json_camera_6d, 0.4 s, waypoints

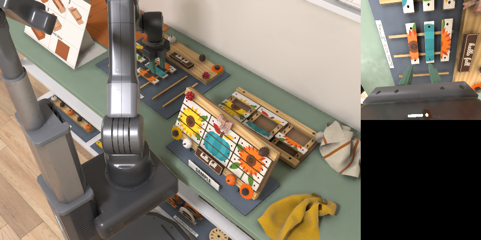R -94 -220 1773, 3 69 73, 72 -52 46, 40. Base. Camera 1229, -2 -68 -73
{"arm": {"position": [-0.094, -0.220, 1.773], "rotation": [-0.696, -0.507, 0.508, 0.717, -0.519, 0.465], "gripper": 0.040}, "base": [0.000, 0.000, 0.000]}

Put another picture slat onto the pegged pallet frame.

{"arm": {"position": [-0.136, -0.220, 1.799], "rotation": [-0.691, -0.511, 0.511, 0.722, -0.515, 0.462], "gripper": 0.040}, "base": [0.000, 0.000, 0.000]}
